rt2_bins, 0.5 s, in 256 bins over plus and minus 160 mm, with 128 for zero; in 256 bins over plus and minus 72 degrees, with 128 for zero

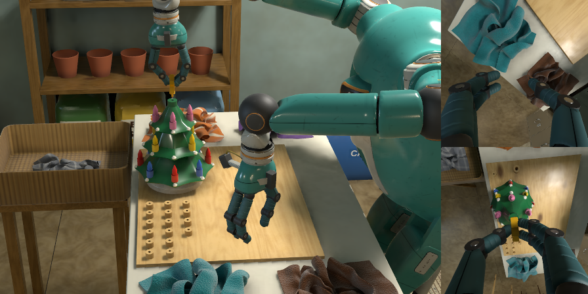R 599 -61 1056, -5 0 -100, -100 4 5, 6, tips 0 -11 145, 12 12 146, -12 12 146. L 462 456 965, 1 0 -100, -75 -66 -1, 46, tips 0 32 145, 12 -32 146, -12 -31 146. Base. Camera 631 1543 1714, -9 -88 -47, -100 9 1

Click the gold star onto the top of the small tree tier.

0 128 128 111 128 128 128 255 128 128 128 128 128 128 128 128 128 128 128 128 128 128 128 161 128 128 128 128 128 128 128 128 128 128 128 128
